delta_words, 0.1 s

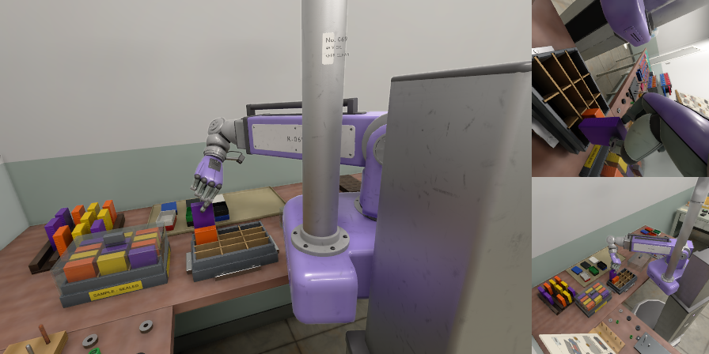R -190 292 631, -48 87 -14, 30 0 -96, 1, tips 15 33 121, 15 65 122, 7 32 70, -8 29 64, -17 31 57. Base. Camera 441, -2 33 95, 100 5 0

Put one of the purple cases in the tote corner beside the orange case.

R right 0 tipaway 0 close 1t500510497i501490498m500500500r500500499l501500500
